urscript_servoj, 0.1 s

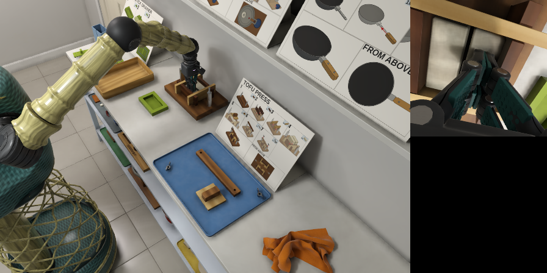R joints 123 4 19 76 -23 -52 -64, 898 -114 88, 0 -1 -100, -100 7 0, 0. Torso joints 604. Base. Camera 69 -1203 1187, 44 52 -73, 76 -65 -1
servoj([2.1529, 0.0713, 0.3267, 1.3191, -0.4057, -0.9082, -1.1202])
rq_move(255)
set_torso([0.604])
set_base([0.000, 0.000, 0.0000])

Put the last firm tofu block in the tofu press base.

servoj([2.1452, 0.0694, 0.3258, 1.3112, -0.4062, -0.9083, -1.1207])
set_base([0.000, 0.000, -0.0002])
